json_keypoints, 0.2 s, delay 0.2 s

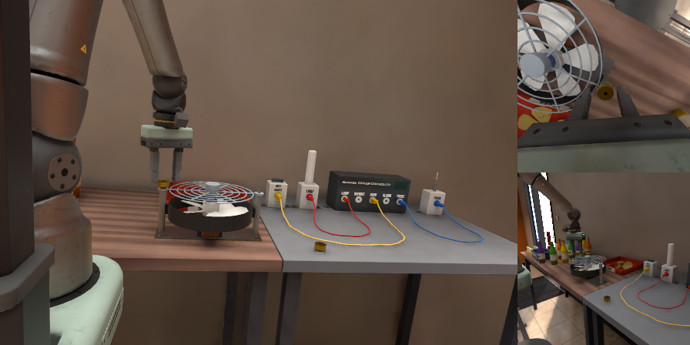R 404 -142 942, 0 0 -100, -47 88 0, 42. Base. Camera -460 -207 1130, 97 -18 -18, -17 -98 9
{"arm": {"points": [403.3, -141.8, 1061.9, 417.9, -168.9, 941.9, 389.1, -114.3, 942.0]}, "base": [0.0, 0.0, 0.000]}

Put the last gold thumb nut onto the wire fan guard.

{"arm": {"points": [384.4, -221.5, 1083.2, 409.0, -240.2, 963.3, 360.3, -202.3, 963.2]}, "base": [0.0, 0.2, 0.000]}
